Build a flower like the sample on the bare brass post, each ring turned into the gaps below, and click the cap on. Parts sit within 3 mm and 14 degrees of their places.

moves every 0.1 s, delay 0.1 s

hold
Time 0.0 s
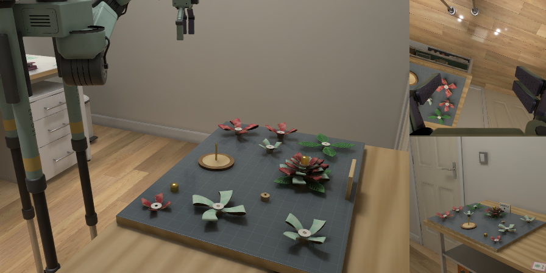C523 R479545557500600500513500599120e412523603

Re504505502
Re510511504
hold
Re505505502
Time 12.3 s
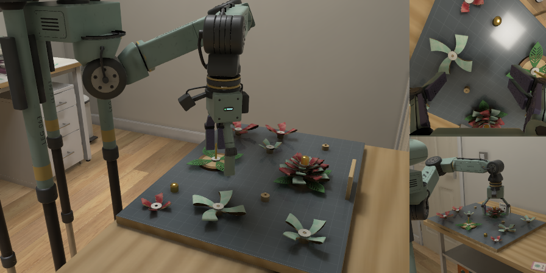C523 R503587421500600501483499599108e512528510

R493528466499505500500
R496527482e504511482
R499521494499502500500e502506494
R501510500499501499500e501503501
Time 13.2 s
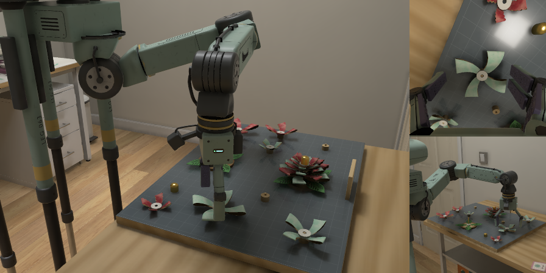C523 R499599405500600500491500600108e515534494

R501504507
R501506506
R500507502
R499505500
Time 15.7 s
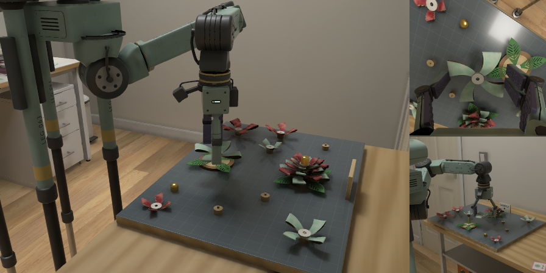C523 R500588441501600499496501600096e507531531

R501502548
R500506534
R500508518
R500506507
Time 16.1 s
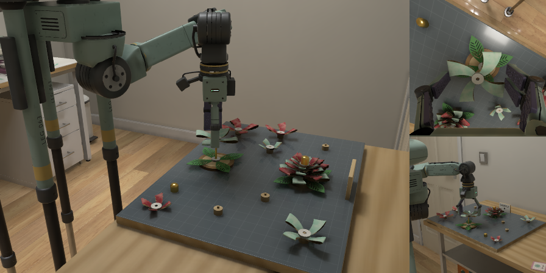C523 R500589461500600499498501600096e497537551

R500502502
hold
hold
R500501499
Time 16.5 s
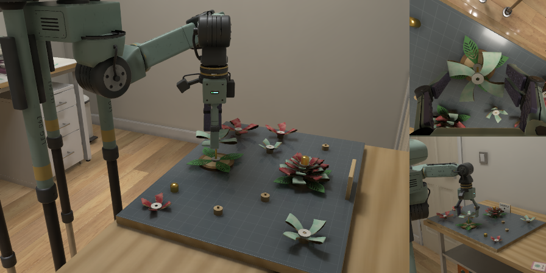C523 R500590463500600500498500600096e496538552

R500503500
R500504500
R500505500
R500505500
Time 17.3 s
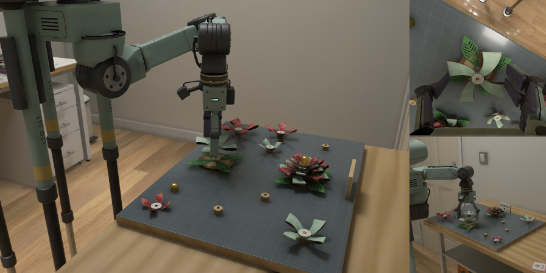C523 R500595462500600500498500600096e496540552

R500516500e500503501
R500513500
R500510500500501500509
R500505500
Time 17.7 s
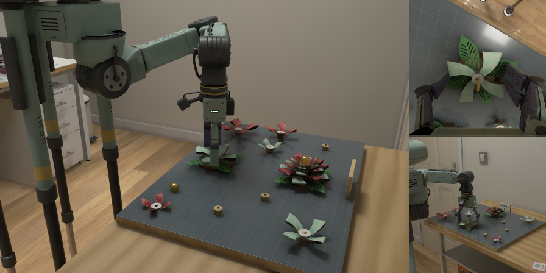C523 R500601462500600500498500600097e497542553

hold
hold
hold
hold
R500490501
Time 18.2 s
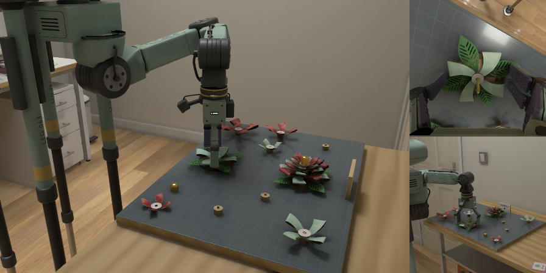C523 R500602462500600500499500600106e497543553

R501479503500499500500
R506474515500494500500
R511474528500490500500
R514482537500486500500
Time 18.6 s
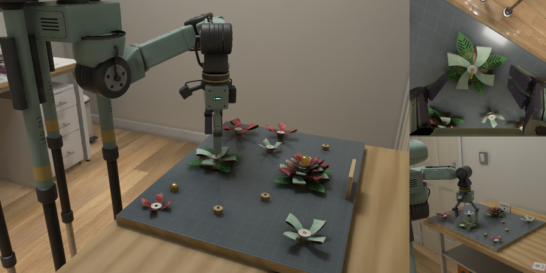C523 R502593467500600500493500600106e494540555

R517490543500483500500e465501531
R518497545500482500500e464504529
R517500543500483500500e467504523
R517502544501483500500e468504520
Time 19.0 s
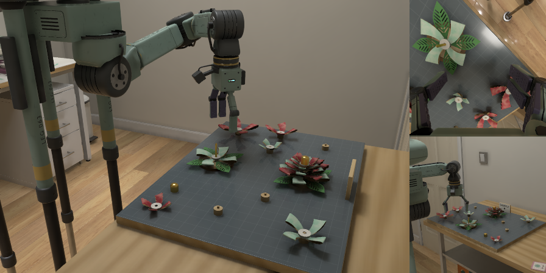C523 R509589486500600499468501595106e479541568

R517503545501483500500e469505518
R516509540501485500500e475509515
R514515535501487500500e479509512
R508517522501492500500
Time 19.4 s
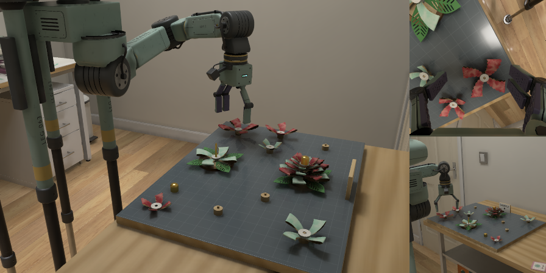C523 R516592504500600500447500584106e466544576

R503515509500496499500
R501509501
hold
hold
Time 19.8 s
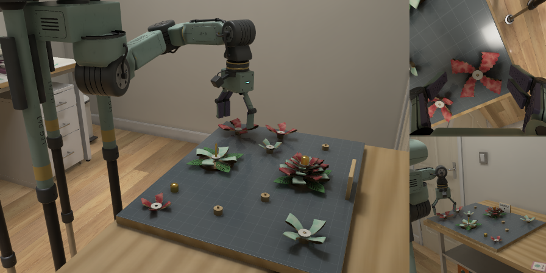C523 R518597508500600500442501581106e462548579

hold
R501504500
R502507501500501500500
R502508501
R501507501
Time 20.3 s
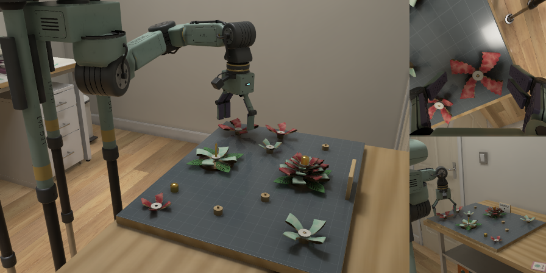C523 R518599508500600500442500582106e462549579

R500505500
R500503500
hold
hold
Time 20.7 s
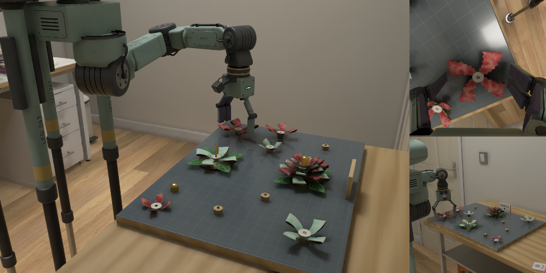C523 R519601508500600500443500582106e462550579

R500500500500500500480
hold
hold
hold
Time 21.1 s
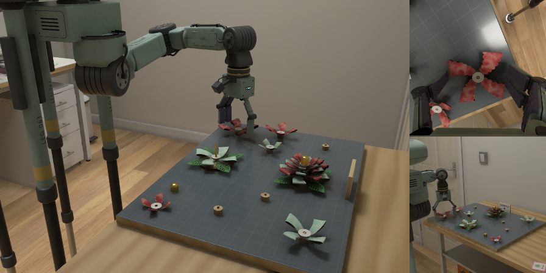C523 R519601508500600500443500582098e462550579

hold
hold
hold
hold
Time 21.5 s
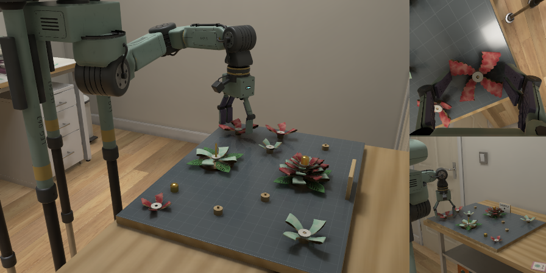C523 R519601508500600500443500582091e462550579

hold
hold
R500502500500500501495
hold
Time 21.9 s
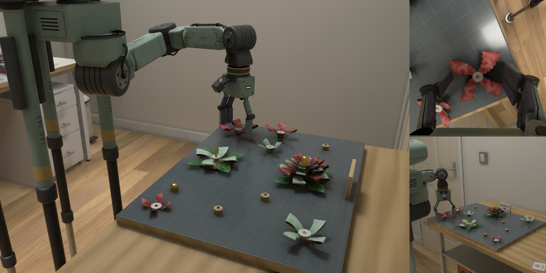C523 R519601508500600500443500582089e462550579

R500501500
R500495500
R499487499
R497476493500499500500
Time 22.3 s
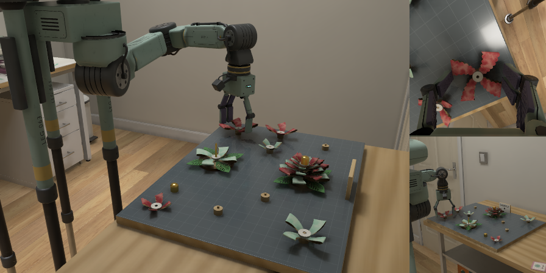C523 R519599508500600500443500582087e463549579

R495468484500498500496e508478493
R490472471500497500508e515475488
R485482459500495500500e522478484
R482491453500494500500e527480480
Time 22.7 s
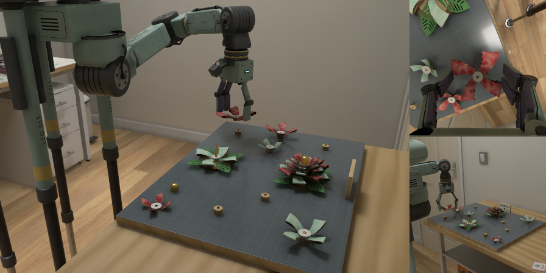C523 R515587499500600500439500580086e466541575

R481497451500494500500e530481477
R482500452499494500500e529483475
R481501451499494500500e531483470
R482501453499495501500e531487468
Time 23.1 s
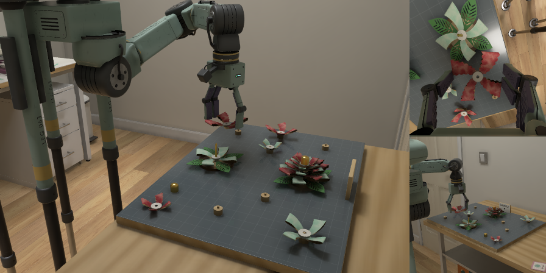C523 R507586478500600501432500573087e479532565

R484502457499496501500e534501469
R489505471e527510477
R494508485499499500500
R498505495
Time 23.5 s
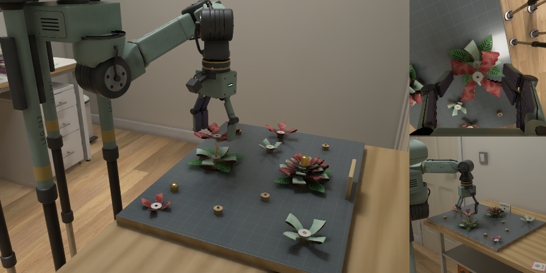C523 R501587462500600501429499570087e493530552

hold
R500500500
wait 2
R501501500
R501503500
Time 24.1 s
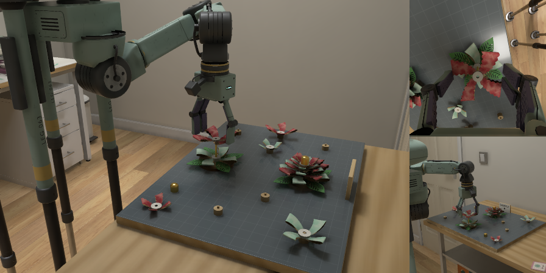C523 R501588461500600500428500570087e493531552

R500504500
R499505501
R500505501
R500505500
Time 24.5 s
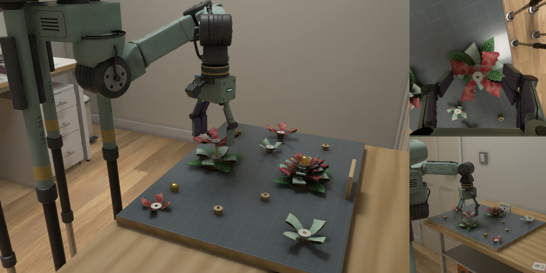C523 R501590461500600500428500570087e494532552

R500508500
R500511500
R500514500
R500515500
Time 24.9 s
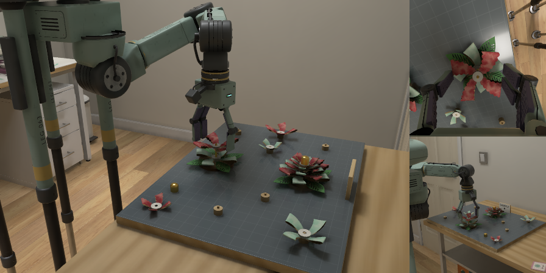C523 R501593462500600500428500570087e494533552

R500513500
R500509500500500500518
hold
hold
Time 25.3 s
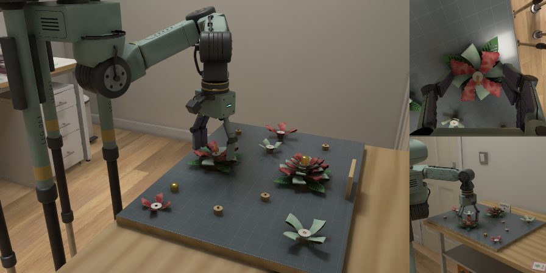C523 R501599462500600500428500570087e495536552

hold
R500500500
hold
hold
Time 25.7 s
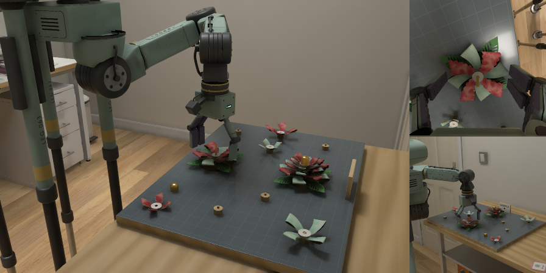C523 R501599462500600500428500570105e495536552

hold
R501491498
R503481494
R508477482500502500500
R515479469500503500500e517485469
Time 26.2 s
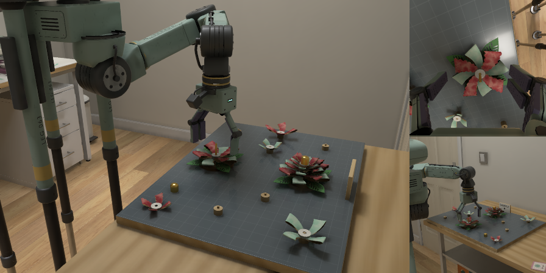C523 R502594459500600500429500570105e496534551

R519488460500503500500
R521495456500504500500
R522499454500505499500
R522500454500505499500
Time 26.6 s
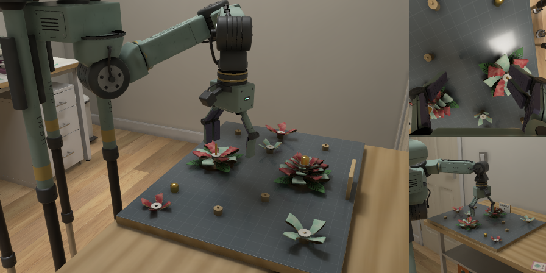C523 R510589442499600500433499574105e505530534

R522500454500505499500
R521501456499505500500e513502456
R522501454499506500500e511503455
R522501454499506499500e509506455
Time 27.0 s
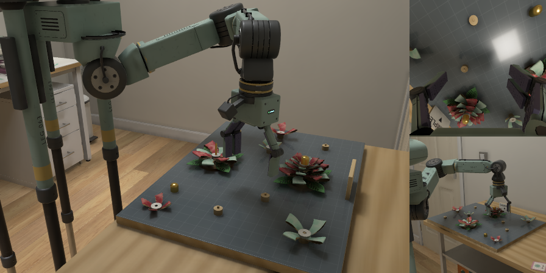C523 R520589422499600501439499579105e512531514

R522501455499505499500e506506455
R522501455499505499500e503506453
R522502454499505499500e500506453
R522505455500505499500
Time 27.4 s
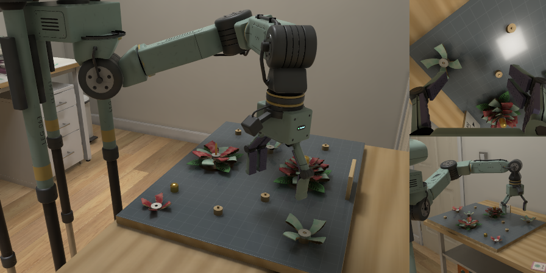C523 R529589401499600500446499584105e515533493

R520511460500504499500
R516517468499503499500
R510518481
R504516493
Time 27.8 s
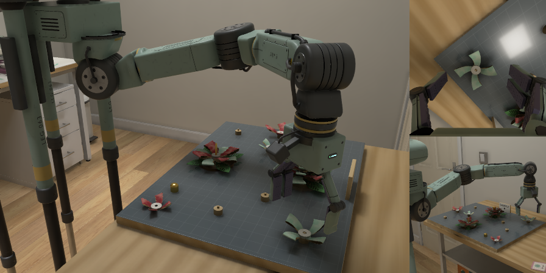C523 R537594385499600501450499587105e514539473

R502510499
hold
hold
hold
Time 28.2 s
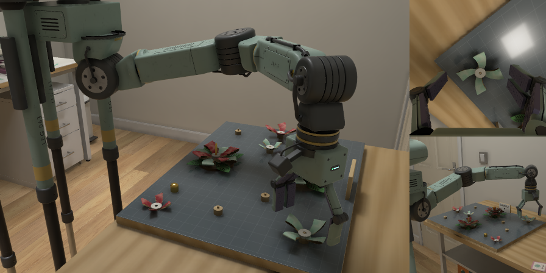C523 R537597385499600500450500587105e514541471

R498505502500501499500
R497508504500502500500
R499508503500501500500
R500506501
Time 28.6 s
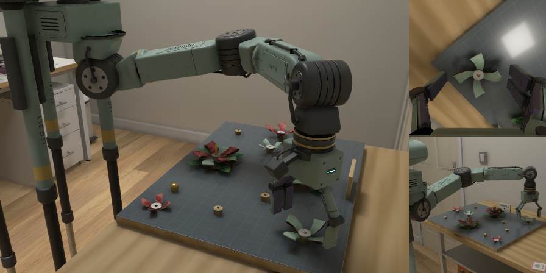C523 R537599386500600500452500588105e515542473

hold
hold
R500500500500500500477
hold
hold
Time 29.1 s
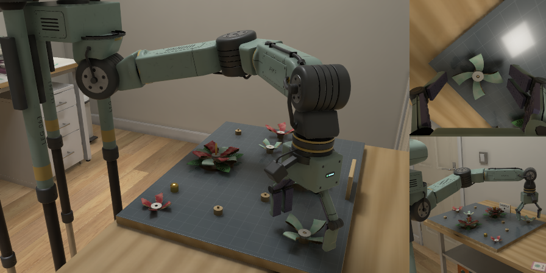C523 R537601386500600500452500588105e515543473

hold
hold
hold
hold
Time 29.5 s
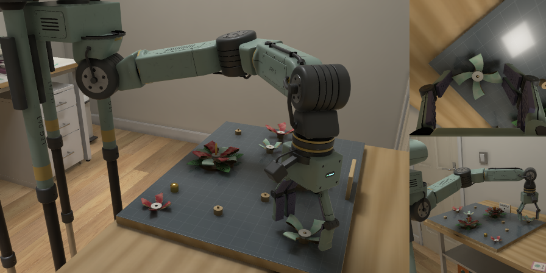C523 R537600386500600500452500588088e515543473

R500501500500500500492
hold
hold
hold
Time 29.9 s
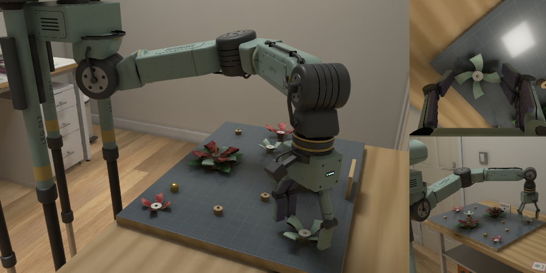C523 R537600386500600500452500588083e515543473

hold
R500502501500500501490
R500502501500500501490
R500502500500500500500
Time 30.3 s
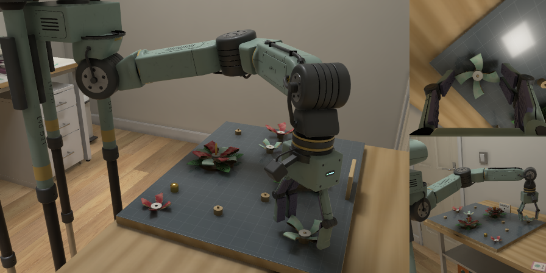C523 R537600386500600500452500588081e515543473

R500503500500500500505
hold
hold
hold
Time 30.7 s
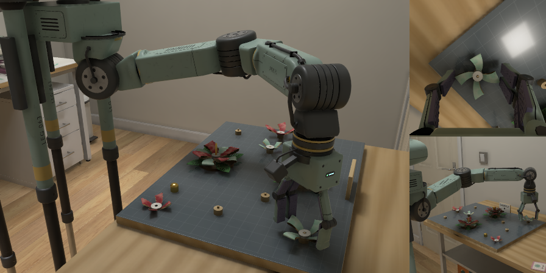C523 R537601386500600500452500588083e515543473

R500499500500500500497
hold
R500500500500500500496
hold
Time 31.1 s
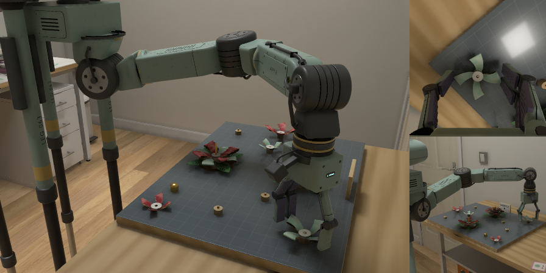C523 R537601386500600500452500588084e515543473

hold
hold
hold
R500494500e498492500
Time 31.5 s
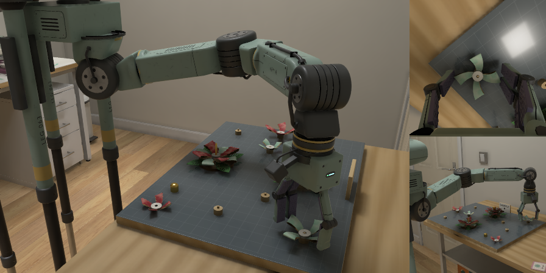C523 R537600386500600500452500588082e515543473

R499485501e498489500
R497474507500498500500e499487506
R493470515500496500500e499482515
R487474527500495500500e501483529
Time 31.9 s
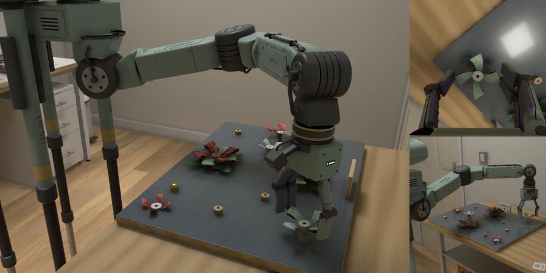C523 R536594387500600500451500587082e514539474

R482482539500493500500e502485542
R480491545500491500500
R478497547501490501500
R478500547501490501500
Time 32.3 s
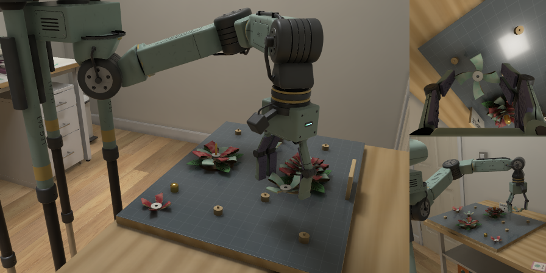C523 R529586402501600499442501581081e515532492

R478501546500489501500e493492548
R478501546500489501500e489490547
R478500547501489501500
R478500548501489501500
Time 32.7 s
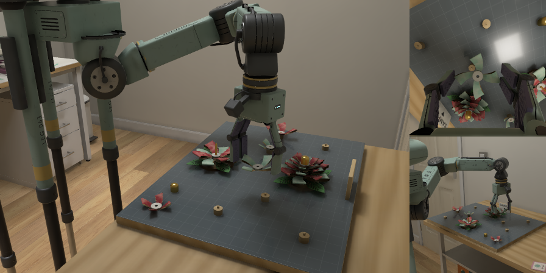C523 R519586423501600499430501571081e512528513

R478500547500489501500
R478500547500490501500
R478500546501491501500
R479501544501492501500e473497542
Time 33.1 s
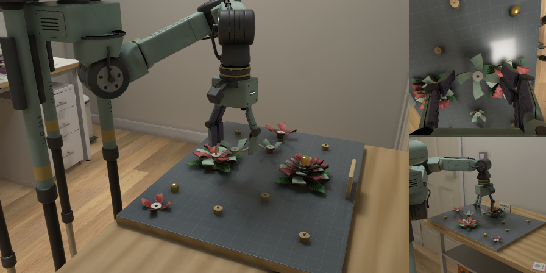C523 R509586443501600499419501559081e503527534

R482502539501494501500e474500537
R488505527500496501500
R493507514500498501500
hold
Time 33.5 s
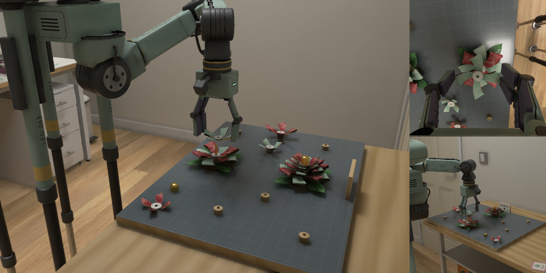C523 R502587460501600500414501551081e493528550

hold
R500500500
hold
hold
hold
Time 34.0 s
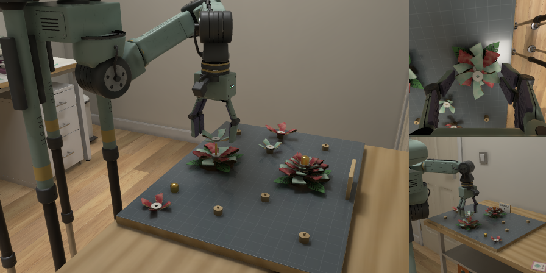C523 R501588461500600500414500550081e492528551

R501502500
R501503500
R501504500
R500504500
R500504500
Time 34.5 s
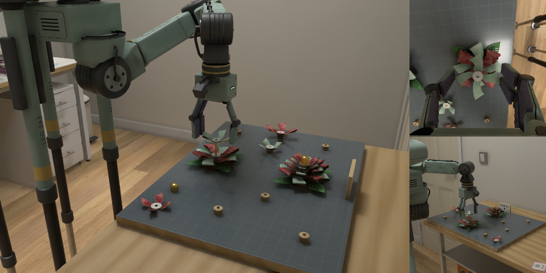C523 R501589461500600500414500550081e493529551

R500505500
R500507500
R500509500
R500511500
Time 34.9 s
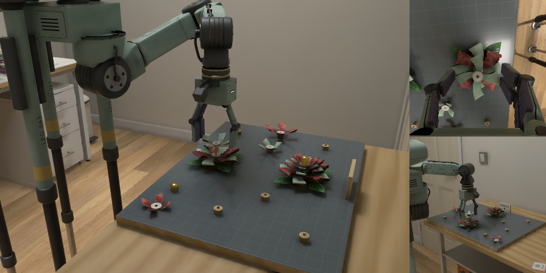C523 R501591461500600500414500550082e493530551

R500512500
R500511500
R500508500500500500518
hold
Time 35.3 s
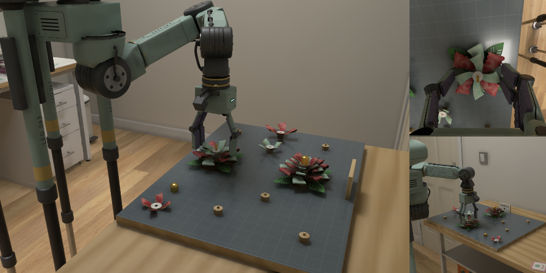C523 R501596461500600500414500550081e494532551

hold
hold
hold
hold
